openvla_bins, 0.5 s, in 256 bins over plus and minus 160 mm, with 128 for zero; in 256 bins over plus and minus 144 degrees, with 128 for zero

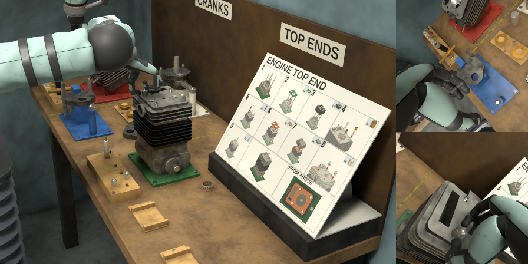R -137 -96 1297, -3 90 43, 96 -9 25, 12, tips 14 22 90, 15 57 91, 6 36 60. L -337 -236 1447, 17 98 6, 43 -2 -90, 32, tips 13 -16 105, 20 -61 105, 5 -62 105. Base. Camera 1477, 2 -90 -44

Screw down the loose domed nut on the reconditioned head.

129 127 129 129 86 108 37 128 128 128 128 128 128 127 128 129 128 128 128 128 128 128 103 128 128 128 128 128 128 128 128 128 128 128 128
